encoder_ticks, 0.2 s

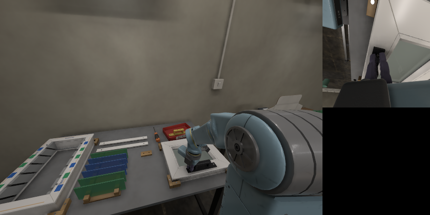R joints 9 1 -2 132 -14 54 -144, 365 -62 65, 1 0 -100, 88 47 1, 7. Torso joints 354. Camera 30 165 558, 90 -20 -40, -22 -98 0
2153,2063,2022,3549,1887,2662,412,7,354

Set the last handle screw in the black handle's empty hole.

2145,2062,2020,3551,1884,2662,653,0,354
